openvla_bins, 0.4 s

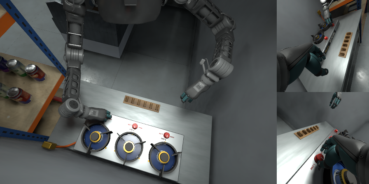R -206 144 807, 3 41 91, 100 3 -5, 36, tips 15 21 124, 23 72 126, 6 72 125, -10 41 66. L 269 26 749, 3 43 90, 81 -54 23, 36, tips 15 -22 124, 24 -72 126, 7 -72 126, -10 -40 66. Base. Camera 917, 4 -41 -91

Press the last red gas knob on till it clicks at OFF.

121 123 126 127 142 172 97 128 128 128 128 128 128 128 128 128 128 128 128 128 128 128 128 128 128 94 128 128 128 128 128 128 128 128 128 128 128 128 128 128 128
